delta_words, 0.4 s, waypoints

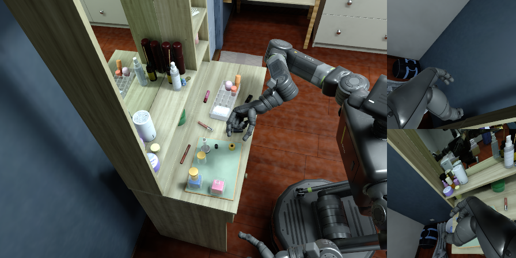R 69 864 561, -35 41 -84, -88 17 45, 26, tips 15 17 125, 15 73 126, 6 44 74, -10 40 67, -21 39 60. L 32 838 184, -80 17 57, 55 -16 82, 69, tips 15 -5 124, 24 -88 125, 6 -90 125, -10 -40 66, -21 -39 59. Base. Camera 1154, -7 82 56, 100 9 0

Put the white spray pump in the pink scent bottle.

R left 30 down 37 away 52 tipaway 11 tipright 3 close 10t500505500i500495500m500500501r500500500l500501500 L left 17 down 59 away 61 tipnear 4 cw 18 open 2t500501500i500498500m500500500r500500501l500500501 B500500500
